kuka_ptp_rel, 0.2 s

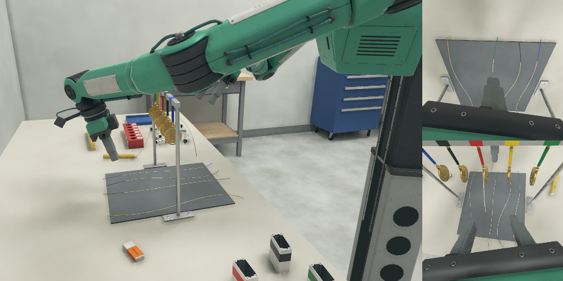R joints 38 36 -63 133 -149 80 36, 461 -41 1119, 46 41 -79, 67 -74 1, 60. L joints 65 11 -77 42 -99 89 46, 695 123 973, -29 -10 -95, 30 -95 0, 0. Torso joints 868. Base. Camera 313 949 1338, 12 -93 -34, -99 -14 2

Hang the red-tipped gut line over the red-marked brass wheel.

R: PTP_REL {A1 -0.01, A2 0.06, A3 0.03, A4 -0.04, A5 0.06, A6 -0.08, A7 -0.04}
L: PTP_REL {A1 -0.01, A2 0.21, A3 0.00, A4 0.70, A5 0.02, A6 0.12, A7 0.49}
